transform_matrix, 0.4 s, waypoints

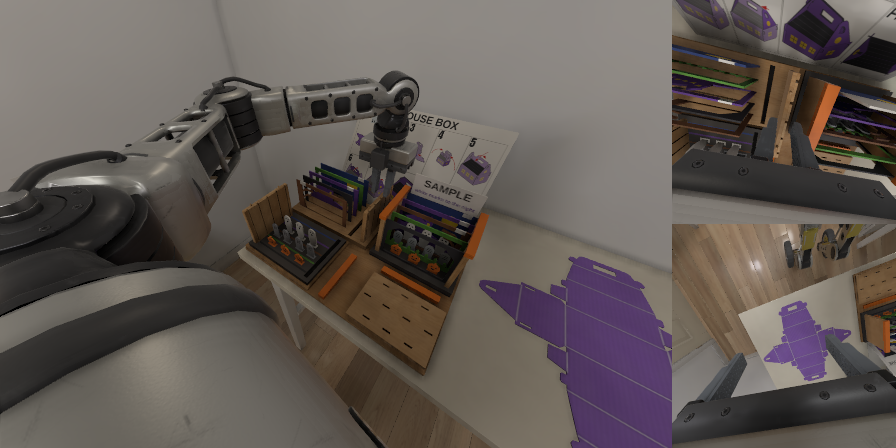R 342 -316 427, 0 0 -100, 0 100 0, 110. L 502 281 157, 0 -1 -100, 12 -99 1, 20. Base. Head 43 45. Camera 99 56 483, 52 48 -71, 68 -73 0
right matrix: -1.000 0.000 0.000 0.342 0.000 1.000 0.001 -0.316 0.000 0.001 -1.000 0.427; gripper: 0.110
left matrix: 0.992 0.124 0.000 0.502 0.124 -0.992 -0.006 0.281 -0.001 0.006 -1.000 0.157; gripper: 0.020
base: 0.000 0.000 0.000
head: 0.752 0.784

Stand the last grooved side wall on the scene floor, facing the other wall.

left matrix: 0.992 0.124 0.000 0.502 0.124 -0.992 -0.007 0.281 -0.001 0.007 -1.000 0.124
